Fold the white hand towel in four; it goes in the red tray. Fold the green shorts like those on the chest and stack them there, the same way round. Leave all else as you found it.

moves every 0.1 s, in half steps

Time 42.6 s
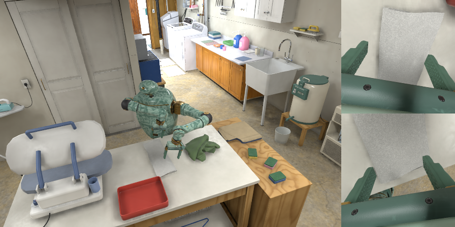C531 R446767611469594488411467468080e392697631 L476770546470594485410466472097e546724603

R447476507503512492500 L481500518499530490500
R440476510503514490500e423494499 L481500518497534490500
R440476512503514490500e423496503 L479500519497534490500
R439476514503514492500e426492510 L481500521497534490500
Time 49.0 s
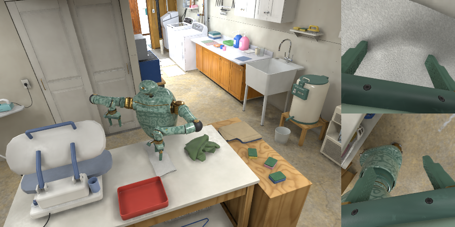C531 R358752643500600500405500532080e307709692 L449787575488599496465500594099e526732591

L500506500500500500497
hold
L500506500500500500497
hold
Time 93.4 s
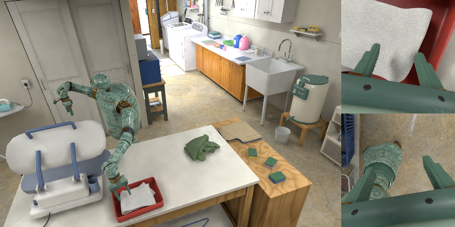C531 R254729670500600500432500573080e235691738 L404772471527595482409519464060e406710551

L497450506
L499452508
L499468506
hold
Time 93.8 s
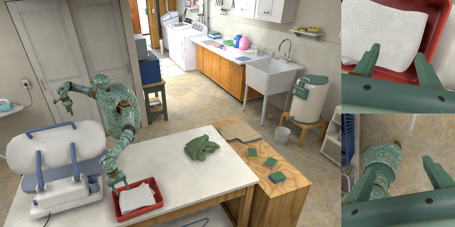C531 R254729670500600500432500573080e235691738 L404762472527595482409519464060e409706552

hold
hold
L502498502
hold
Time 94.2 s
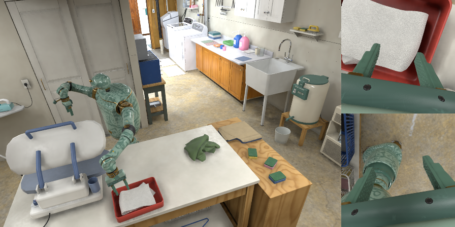C531 R254729670500600500432500573080e235691738 L404762472527595482409520464060e409706552

L503498508
L505498519501502504500
L513496536501502508500
L519494551500502512500
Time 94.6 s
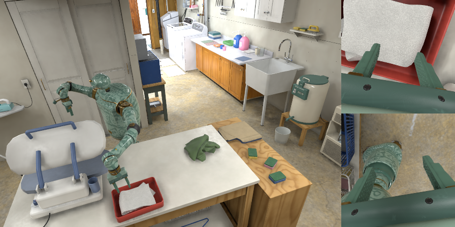C531 R253729670500600500432500573080e235691738 L405762476525595482408517465060e417706554

L522494562502502514500
L521494564504504517500
L521494564504504517500
L521494564504502515500
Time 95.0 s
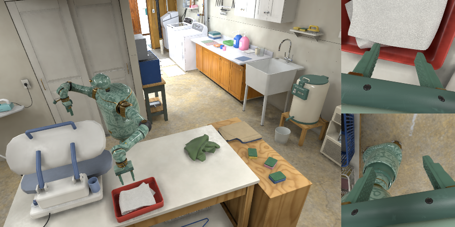C531 R254729670500600500432500573080e235691738 L410761491513598483406506467060e435707563

L518496555502502512500
L514496544503502510500
L510498528503502508500
L504498513
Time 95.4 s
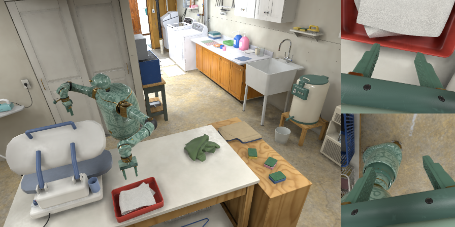C531 R254729670500600500432500573080e235691738 L412760498506598483405500468060e445708571

hold
hold
hold
L512500498498498500460
L525500495496498497460
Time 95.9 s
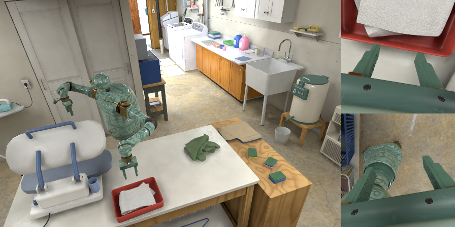C531 R254729670500600500432500573080e235691738 L413760498506598483405500468051e445708571

L539500493494498497460
L548500491492496497479
Re498500500 L552502489490494497500e518512519
L552504487490494497500
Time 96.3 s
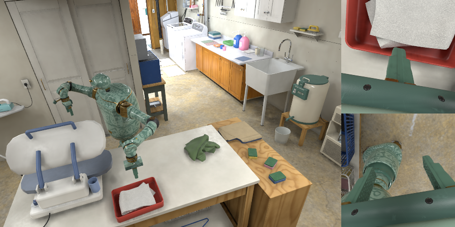C531 R254729670500600500432500573080e235691738 L423760496509597478406501465000e448709574

L553504485490496497500
L553506485490496497500
L551508483488496496500
L549510481488496496500
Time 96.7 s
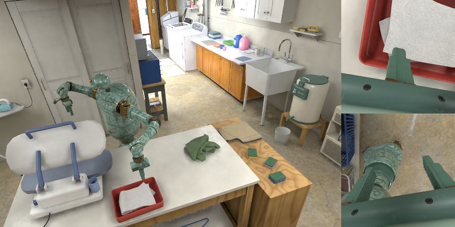C531 R254729670500600500432500573080e235692738 L434762493512595472407500462000e451710577

L546512478490496497500
L546518478490496497500
L540526477490498497500
L535532481491498495500
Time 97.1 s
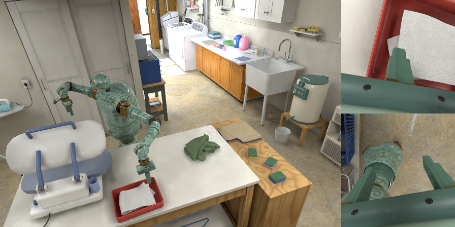C531 R254729670500600500432500573080e235692738 L443766488515593466408500460000e451710578

L525540483
L516544486496498499500
L510548489
L505548495498500500500
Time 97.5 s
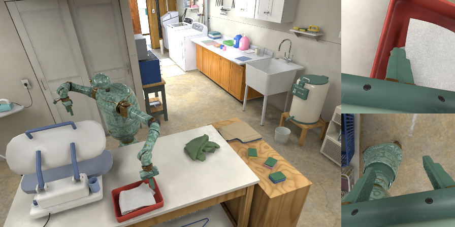C531 R254729670500600500432500573080e235692738 L447775485517592463409500459000e449710575

L500540498
L500528500
L500514500
hold
